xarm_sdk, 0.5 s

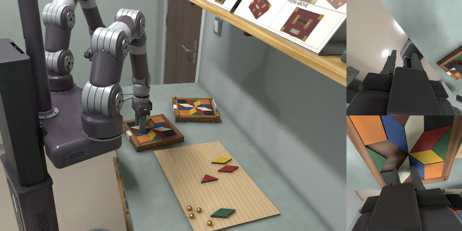R 338 28 43, 0 0 -100, -21 -98 0, 34. L 325 371 159, 1 0 -100, 30 -95 1, 42. Base. Camera -314 -972 756, 56 67 -48, 79 -61 6
right.set_servo_cartesian([337.8, 28.0, 43.2, -179.9, 0.3, -11.9])
right.set_gripper_position(309)
left.set_servo_cartesian([325.4, 370.8, 159.0, 179.7, -0.6, 17.3])
left.set_gripper_position(379)
base.move(0.0, 0.0, 0.0)

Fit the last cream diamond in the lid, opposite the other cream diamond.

right.set_servo_cartesian([336.8, 27.8, 43.5, -179.9, 0.3, -11.9])
right.set_gripper_position(445)
left.set_servo_cartesian([325.4, 370.6, 159.0, 179.7, -0.7, 17.3])
base.move(-0.1, 0.2, 0.0)
